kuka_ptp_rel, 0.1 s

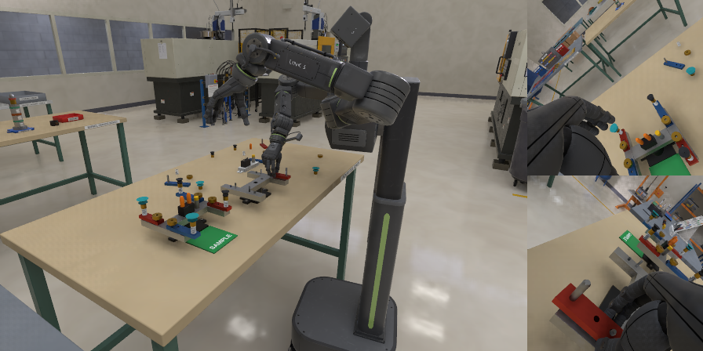R joints 96 12 -115 120 56 -33 46, 315 117 78, -4 2 -100, 14 99 2, 18, tips 13 22 105, 20 53 106, 5 53 105, -8 35 47, -18 35 43. L joints 68 122 -43 118 111 -71 5, 317 472 350, 0 0 -100, -100 0 0, 81, tips 13 10 103, 18 -89 104, 3 -89 105, -11 -90 102, -24 -88 86. Torso joints 743. Base. Camera -84 1234 521, 35 -87 -36, -93 -37 0

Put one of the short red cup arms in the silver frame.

R: PTP_REL {A1 -0.27, A2 -0.01, A3 -0.16, A4 -0.09, A5 -0.41, A6 0.04, A7 0.11}
R: GRIP(3.8)
L: PTP_REL {A1 0.04, A2 0.04, A3 -0.11, A4 0.06, A5 -0.02, A6 0.08, A7 -0.01}
